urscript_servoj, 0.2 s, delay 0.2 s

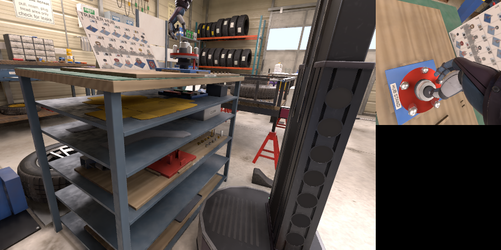R joints 90 41 -124 101 68 -46 52, 461 -150 1037, -35 -13 -93, 87 32 -38, 31, tips 13 18 105, 20 61 105, 5 61 106, -8 34 55, -18 33 50. Torso joints 895. Base. Camera 126 707 891, 29 -91 -30, -95 -32 5
servoj([1.5621, 0.7129, -2.1701, 1.7652, 1.1799, -0.8055, 0.9020])
rq_move(158)
set_thumb([0.013, 0.018, 0.105])
set_index([0.020, 0.061, 0.105])
set_middle([0.005, 0.061, 0.106])
set_ring([-0.008, 0.034, 0.055])
set_little([-0.018, 0.033, 0.050])
set_torso([0.895])
set_base([0.000, 0.000, 0.0000])

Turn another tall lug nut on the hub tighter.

servoj([1.5462, 0.6820, -2.1437, 1.7170, 1.3015, -0.7602, 0.4907])
set_little([-0.017, 0.033, 0.050])
set_base([0.000, 0.000, 0.0002])
